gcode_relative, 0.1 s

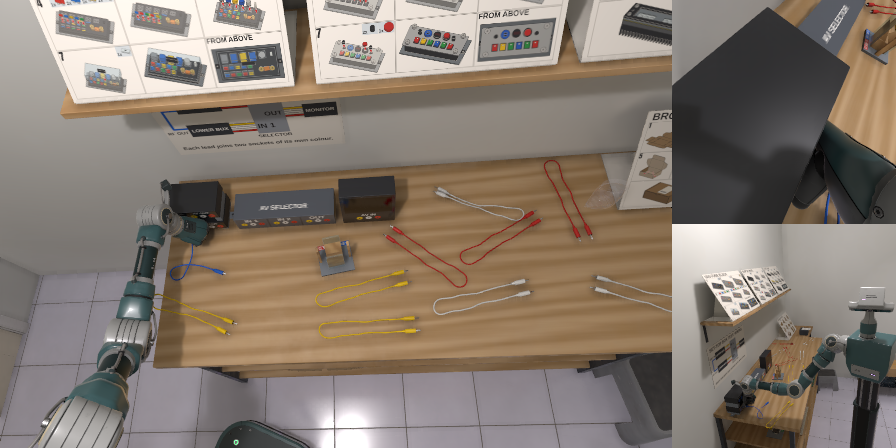R 350 -663 23, 45 3 -89, -81 -40 -43, 0, tips 14 36 106, 18 56 109, 7 45 63, -10 43 56, -22 42 51. Base. Camera -389 -350 1276, 24 -35 -91, -92 -37 -10

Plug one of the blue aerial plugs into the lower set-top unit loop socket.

G91 G1 X0.0 Y-0.5 Z0.2
